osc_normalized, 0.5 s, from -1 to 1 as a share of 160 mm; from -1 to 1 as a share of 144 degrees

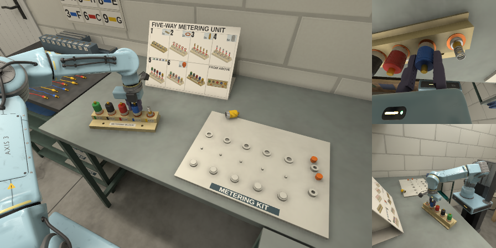R 601 144 78, 1 0 -100, 31 -95 0, 28. Base. Camera 118 -313 599, 63 33 -70, 42 -91 -5

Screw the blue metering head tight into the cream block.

[-0.055, 0.007, 0.005, 0.002, 0.000, -0.241, 0.45, 0.000, 0.000, 0.000]
